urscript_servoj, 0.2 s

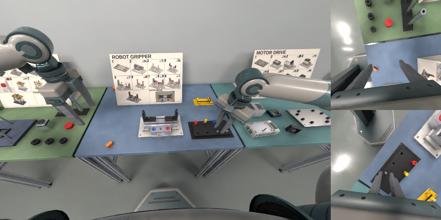R joints 87 63 -84 138 92 -93 -45, 416 -289 57, 0 0 -100, 87 50 0, 27. L joints 110 62 -94 126 105 -95 -26, 463 315 158, 0 0 -100, 100 0 0, 99. Torso joints 639. Base. Camera 133 -4 513, 67 -4 -74, -6 -100 0
servoj([1.5229, 1.0948, -1.4687, 2.4074, 1.5982, -1.6282, -0.7779]) # right
rq_move(201) # right
servoj([1.9144, 1.0830, -1.6456, 2.2010, 1.8335, -1.6624, -0.4516]) # left
rq_move(58) # left
set_torso([0.639])
set_base([0.000, 0.000, 0.0000])

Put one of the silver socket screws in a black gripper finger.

servoj([1.4826, 1.0955, -1.4871, 2.4086, 1.5434, -1.6049, -0.7794]) # right
set_base([0.000, 0.000, -0.0001])
